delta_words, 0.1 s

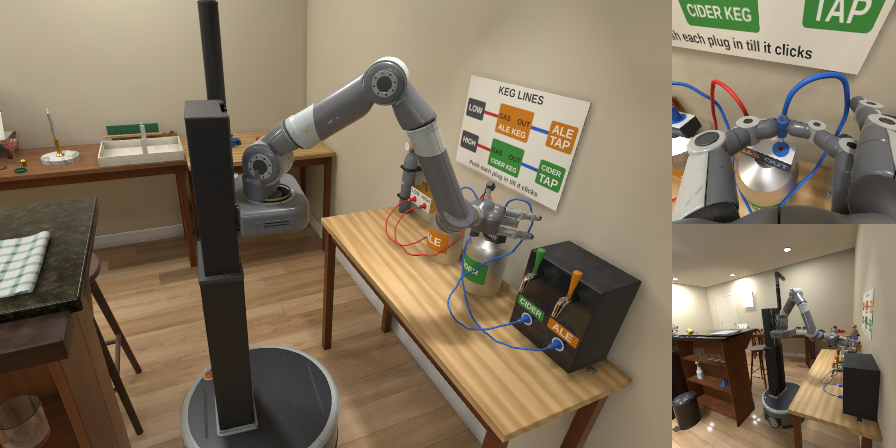R 548 561 1160, 75 27 60, 62 0 -78, 8, tips 0 -18 158, 30 94 177, 0 13 161, -30 94 176. Base. Camera 1610, 2 47 88, 100 -4 0

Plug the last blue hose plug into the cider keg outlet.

R down 6 tipright 1 close 8t500512494i500500500m500482489r500500500 B500500500
